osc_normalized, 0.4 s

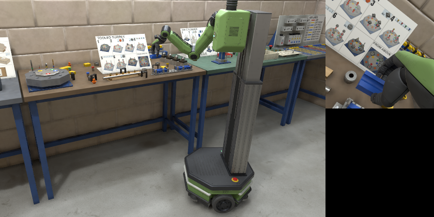R 488 -395 1005, 4 -2 -100, 47 -88 4, 34, tips 15 22 124, 24 71 125, 7 72 125, -10 42 56. Base. Camera 537 1666 1472, -5 -91 -41, -100 5 3

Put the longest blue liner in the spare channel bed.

[0.000, 0.000, 0.000, 0.000, 0.000, 0.000, 0.60, 0.000, 0.000, 0.000, 0.000, 0.000, 0.000, 0.000, 0.000, 0.000, 0.000, 0.000, 0.000, -0.488, 0.009, -0.059]
